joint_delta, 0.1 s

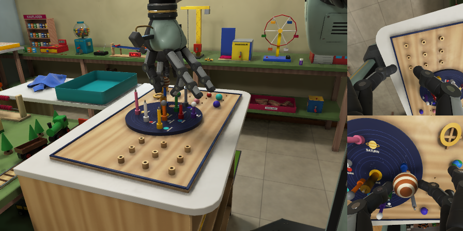R joints 103 7 -121 72 -68 20 -121, 609 -64 136, 0 -4 -100, 11 -99 4, 39, tips 0 -29 144, 23 78 145, 0 28 146, -23 78 144. L joints 140 67 -132 126 -83 17 -53, 407 360 252, 0 0 -100, 96 -28 0, 27, tips 0 23 145, 23 -103 129, 0 -22 146, -23 -103 129. Torso joints 760. Base. Camera 162 891 435, 36 -84 -40, -92 -38 -3

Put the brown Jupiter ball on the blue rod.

R501502501504499499502499t500500500i500500500m500499499r500501500 L501500500501500500500501t500500500i500500500m500500500r500500500 B500500500
